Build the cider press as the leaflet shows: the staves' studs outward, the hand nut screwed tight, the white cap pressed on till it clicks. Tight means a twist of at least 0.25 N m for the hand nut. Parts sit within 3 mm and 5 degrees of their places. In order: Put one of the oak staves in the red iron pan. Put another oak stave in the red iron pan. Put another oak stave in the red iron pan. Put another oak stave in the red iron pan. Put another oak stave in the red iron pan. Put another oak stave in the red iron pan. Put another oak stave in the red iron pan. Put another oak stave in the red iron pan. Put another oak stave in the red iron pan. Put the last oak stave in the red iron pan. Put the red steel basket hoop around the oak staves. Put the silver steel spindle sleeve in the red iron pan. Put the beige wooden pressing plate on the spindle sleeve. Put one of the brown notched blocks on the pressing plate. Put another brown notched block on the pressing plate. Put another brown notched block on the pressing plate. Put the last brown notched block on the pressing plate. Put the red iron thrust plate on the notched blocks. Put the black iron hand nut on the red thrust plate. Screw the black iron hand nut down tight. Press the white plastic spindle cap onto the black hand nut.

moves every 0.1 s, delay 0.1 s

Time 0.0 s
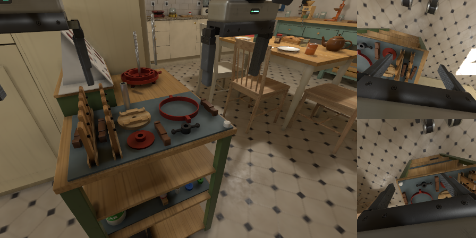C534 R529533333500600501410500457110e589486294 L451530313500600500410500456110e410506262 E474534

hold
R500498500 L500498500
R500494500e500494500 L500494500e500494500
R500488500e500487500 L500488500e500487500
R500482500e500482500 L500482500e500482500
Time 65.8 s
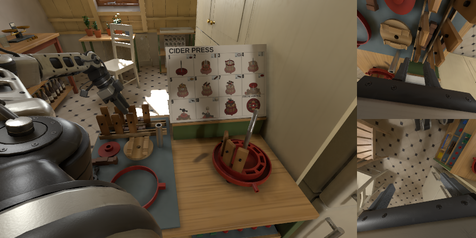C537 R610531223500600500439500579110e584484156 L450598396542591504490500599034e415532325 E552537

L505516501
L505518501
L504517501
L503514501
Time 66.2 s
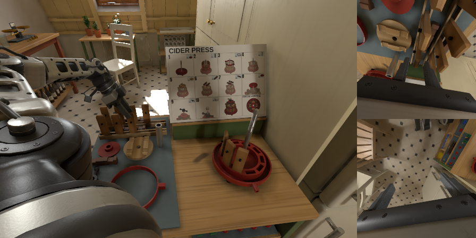C537 R610531223500600500439500579110e584484156 L452604397542591504490500599034e416532326 E552537

L502510500
hold
L500501500500500500466
hold
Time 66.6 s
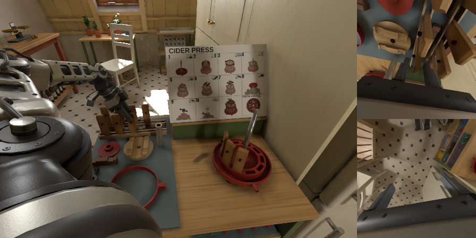C537 R610531223500600500439500579110e584484156 L453608397542591504490500599033e417533328 E552537

hold
hold
L500498500
L500486500
L501473500500502500500e493499493
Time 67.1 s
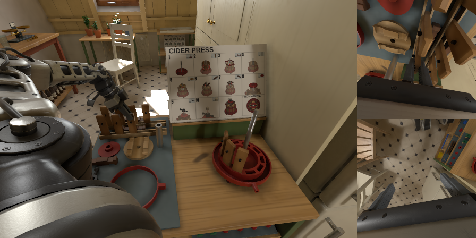C537 R610531223500600500439500579110e584484156 L453608397542591504490500599011e417533328 E552537

L502465497500510500500e496501496
L504461494500519500500
L507461491500527501500
L513462488500532501500
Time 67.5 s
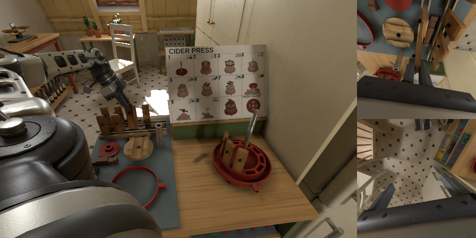C537 R610531223501600500439500579110e584484156 L454593396542591498505499600011e416533326 E552537

L519465487500534501500
L524470486500534501500
L529475485500534500500
L532480486500535500500
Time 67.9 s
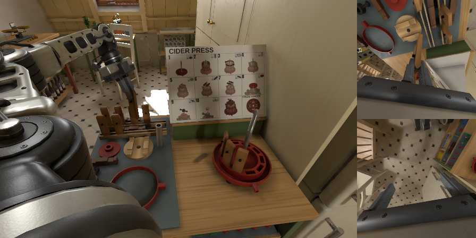C537 R610531223500600500439500579110e584484156 L461578390534592479553500585011e422533332 E552537

L534485487500535501500
L535489488500534501500
L535492489500533500500
Re500501500 L535495490500533500500e530492514
